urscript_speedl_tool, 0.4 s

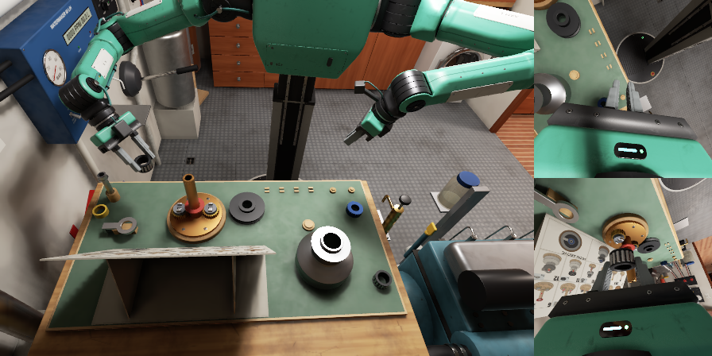R -299 584 543, 56 77 -29, 46 0 89, 43. L 269 542 623, -36 90 23, 53 -1 85, 14. Base. Camera 1685, 4 76 65, 100 -6 0

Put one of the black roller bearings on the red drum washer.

speedl(in_tool([-0.139, 0.009, -0.034, -0.41, 0.00, -0.52]), a=5) # right
rq_move(173) # right
speedl(in_tool([0.000, 0.000, 0.000, 0.00, 0.00, 0.00]), a=5) # left
rq_move(223) # left
set_base([0.000, 0.000, 0.000])
